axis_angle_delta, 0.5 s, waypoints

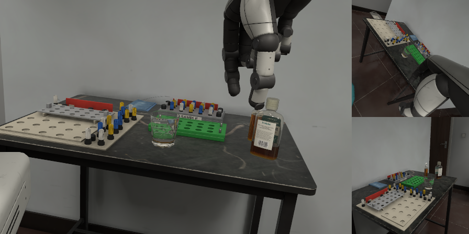R 156 -419 996, -2 -5 -100, 100 -3 -2, 41, tips 22 21 177, 22 106 178, 9 62 106, -14 57 94, -30 56 84. Base. Camera -288 -203 1078, 93 -24 -27, -22 -97 9

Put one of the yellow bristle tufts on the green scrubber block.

position: 12.7 2.7 0.1; rotation: -0.83 -0.23 -0.50 3.2; gripper: 2.1; thumb: 0.0 1.7 -0.1; index: 0.0 -1.9 -0.2; middle: 0.0 0.0 -0.2; ring: 0.0 0.1 -0.2; little: 0.0 0.0 -0.1
